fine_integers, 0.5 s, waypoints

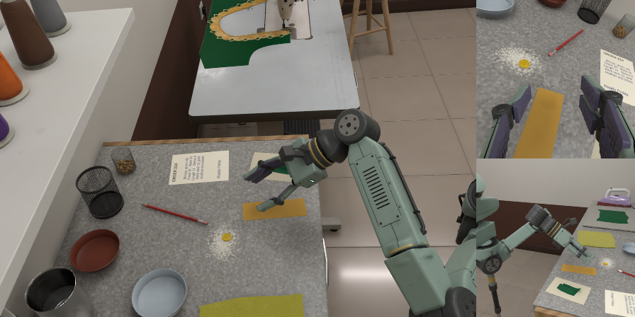R 718 -16 940, 79 8 -60, 29 -92 27, 62. Camera 642 622 1679, 12 -70 -70, -99 -6 -11
71768,-1619,94046,26485,5976,13406,6160

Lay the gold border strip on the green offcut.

71648,-1771,89584,26478,5852,13381,2861
